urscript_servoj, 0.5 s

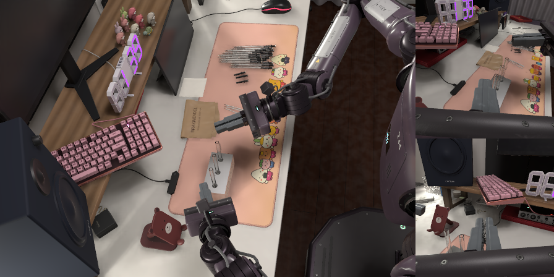R joints 67 64 -101 131 30 -37 54, 532 -81 953, 89 43 -14, 45 -89 12, 4. L joints 97 68 -115 114 -5 17 -102, 536 92 935, 41 -85 -34, -90 -43 0, 0. Torso joints 620. Base. Camera 309 517 1837, 23 -52 -82, -97 -22 -13
servoj([1.1648, 1.1214, -1.7547, 2.2926, 0.5216, -0.6412, 0.9405]) # right
rq_move(247) # right
servoj([1.6871, 1.1954, -2.0021, 1.9861, -0.0832, 0.2998, -1.7870]) # left
rq_move(255) # left
set_torso([0.620])
set_base([0.000, 0.000, 0.0000])

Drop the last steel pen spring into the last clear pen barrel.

servoj([1.0195, 1.0014, -1.7866, 2.1887, 0.8384, -0.4970, 0.8386]) # right
rq_move(255) # right
servoj([1.6860, 1.1955, -2.0029, 1.9863, -0.0816, 0.2996, -1.7885]) # left
